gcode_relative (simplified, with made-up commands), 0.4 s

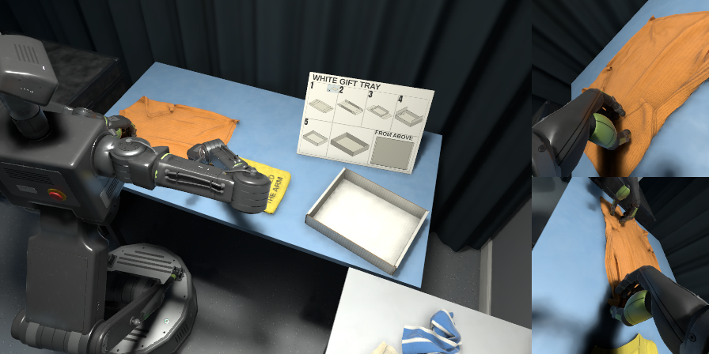R 290 -286 824, 12 -3 -99, 59 80 5, 25, tips 15 27 124, 21 67 126, 4 67 125, -12 68 121, -27 69 109. L 367 22 825, 5 -2 -100, -93 38 -6, 27, tips 15 -26 124, 21 -67 125, 4 -68 125, -13 -69 122, -27 -71 109. Base. Camera -549 -674 1892, 62 11 -78, 20 -98 1

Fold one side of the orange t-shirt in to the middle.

T1 G91 G1 X0.2 Y0.6 Z-3.5 A0.0 B0.0 C0.0 S24.5
T2 G91 G1 X0.4 Y0.4 Z-5.5
